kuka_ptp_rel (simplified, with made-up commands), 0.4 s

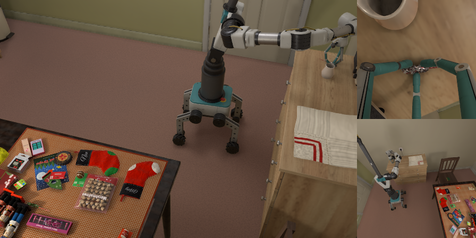R joints 124 22 -110 63 -69 86 104, 722 -70 832, 0 0 -100, -41 91 0, 20, tips 0 -16 198, 13 8 198, -16 9 199. Torso joints 153. Base. Camera 184 -2005 2228, -14 68 -72, 98 20 -1

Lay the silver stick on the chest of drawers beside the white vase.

PTP_REL {A1 2.56, A2 -0.68, A3 1.11, A4 -1.87, A5 1.25, A6 3.49, A7 -0.81}
GRIP(34.0)
SET_thumb({thumb_x 0.0, thumb_y -8.1, thumb_z 1.1})
SET_index({index_x 7.4, index_y 3.6, index_z 1.1})
SET_middle({middle_x -6.1, middle_y 3.3, middle_z 1.2})
